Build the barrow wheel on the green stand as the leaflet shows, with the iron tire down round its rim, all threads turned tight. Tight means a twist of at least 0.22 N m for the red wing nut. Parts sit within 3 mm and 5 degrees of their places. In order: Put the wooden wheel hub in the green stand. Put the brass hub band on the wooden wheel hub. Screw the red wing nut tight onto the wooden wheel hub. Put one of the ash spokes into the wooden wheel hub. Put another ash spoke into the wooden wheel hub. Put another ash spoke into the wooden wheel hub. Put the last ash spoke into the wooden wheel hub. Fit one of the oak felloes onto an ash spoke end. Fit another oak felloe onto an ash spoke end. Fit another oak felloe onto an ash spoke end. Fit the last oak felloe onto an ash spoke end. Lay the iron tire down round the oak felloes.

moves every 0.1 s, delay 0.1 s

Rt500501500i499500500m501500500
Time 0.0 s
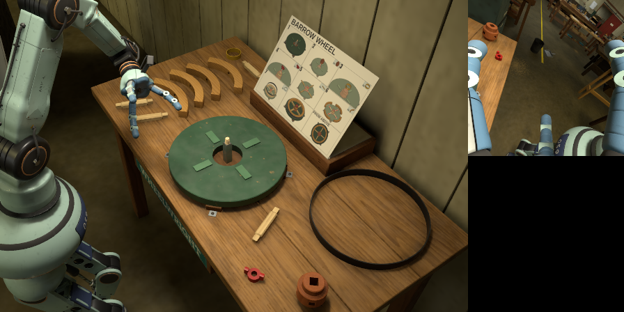C547 R442714494541516410409495458142t500418647i571541647m429541647e395637500

R504498495506506498500t500512500i490494500m510494500
R511495486515515494500
R518495477522523489500t500511499i491495499m509495499
R522496469525530487500t500507499i491495499m509495499
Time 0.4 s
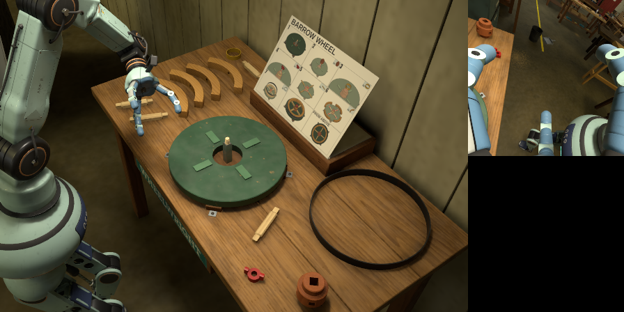C547 R445714489528528408404506473126t500429647i561535647m439535647e396635496

R524498466524533486500t500506500i490495500m510495500
R524500465522533484500t500505500i496497500m504497500
R524501465520533483500t500506500i496497500m504497500
R523501464518533484500t500499500
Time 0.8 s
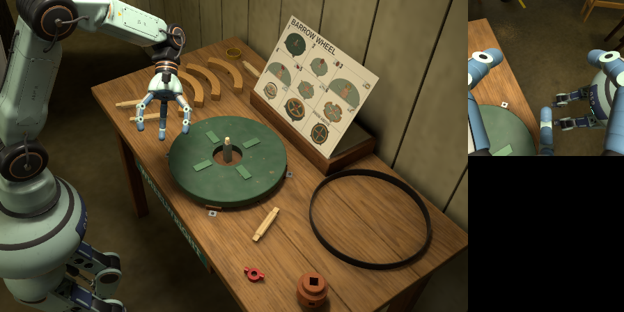C547 R455714474493557418409529529108t500436647i553531647m447531647e400632482

R523502464516533484500t500503501i488493500m512493500
R522503464514532484500t500502500i499500500m501500500
R521504463513531484500t500507500i493496500m507496500
R521505463512531484500t500502500i505503500m495503500
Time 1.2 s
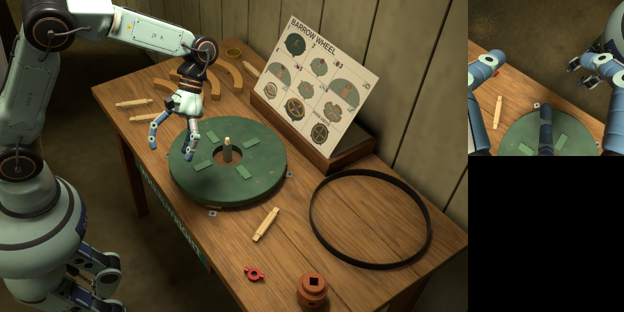C547 R464716458474578444444535575097t500440647i547527647m453527647e404631472

R521505463510532484500
R520506463509531485500t500499500
R519506462509530485500m498501500
R518507462508530486500
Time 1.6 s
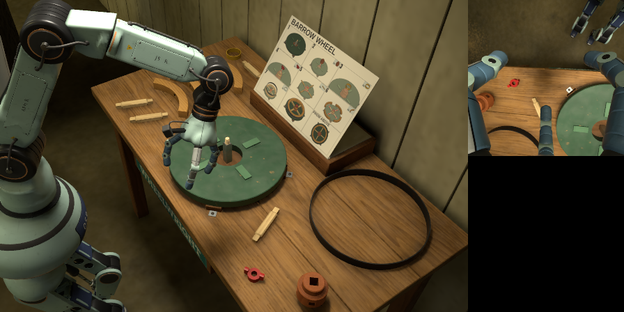C547 R473719443473592471495529596101t500441647i551529647m449529647e407632463

R517508462508530487500
R517509463508529487500
R512506473505522490500
R505502488
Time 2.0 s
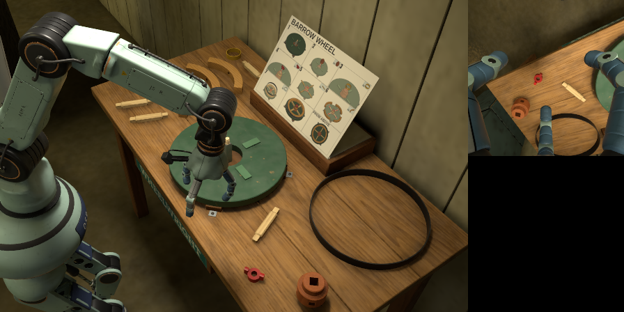C547 R481723426484599493544513589102t500441647i551529647m449529647e410634452

hold
hold
R500500501500500500500
B501498504
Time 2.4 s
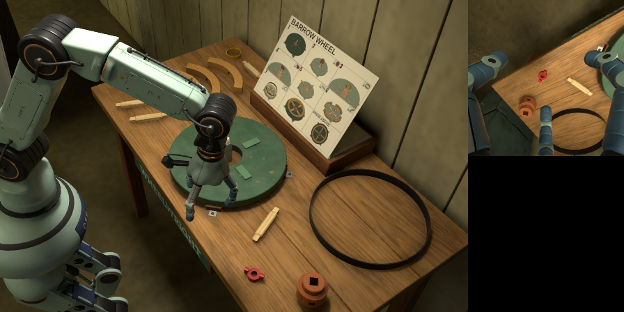C547 R481723425485599493545513588102t500441647i551529647m449529647e410634452

B502492514
B504485527
B506479539
R501501497 B507474548
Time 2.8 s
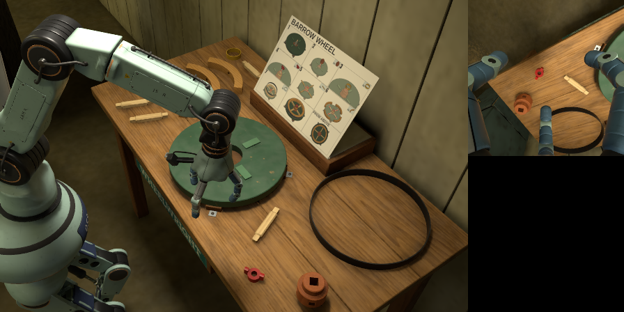C547 R485722428486599492541513591102t500441647i551529647m449529647e412634451

B509470555
B509468558
B509468558
B509470554
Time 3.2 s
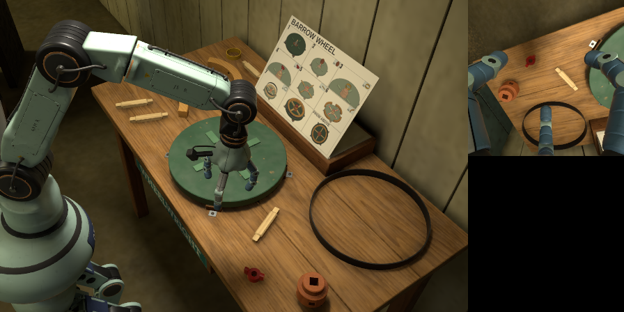C547 R495723436487599490525513596102t500441647i551529647m449529647e419634446

B508475547
B506480538
B504486526
B501494512
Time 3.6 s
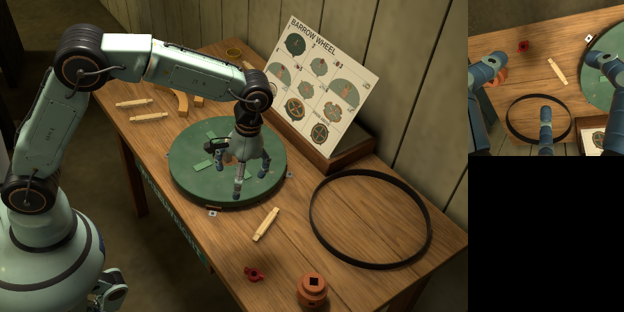C547 R503723443488599489511513599102t500441647i551529647m449529647e427634444

hold
hold
R499500501
hold
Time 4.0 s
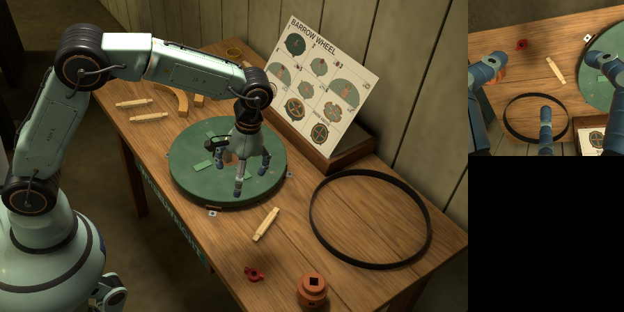C547 R503723444489599488510513599102t500441647i551529647m449529647e428634443

hold
hold
R512505487505512497500
R525511474509525494500
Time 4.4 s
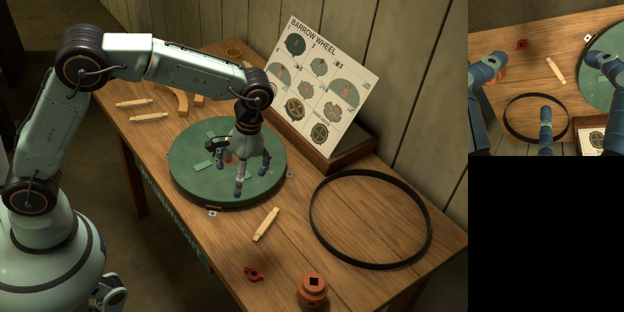C547 R504723444489599490513512598102t500441647i551529647m449529647e428634443

R530514468511529493500
R528514470511529493500
R526514471510528494500
R526516470510528494500
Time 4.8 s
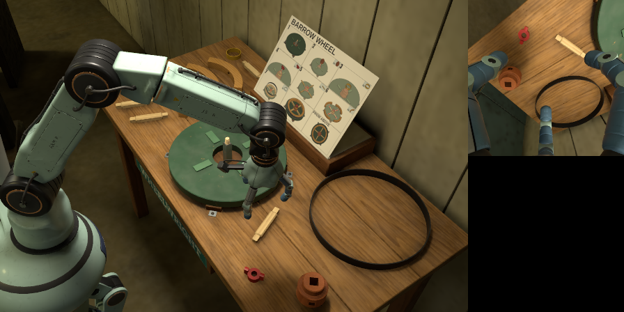C547 R516729431498600509554494584102t500441647i551529647m449529647e434638436

R526517470511528494500
R525518470511528495500
R523520471510528496500
R522522472510527496500
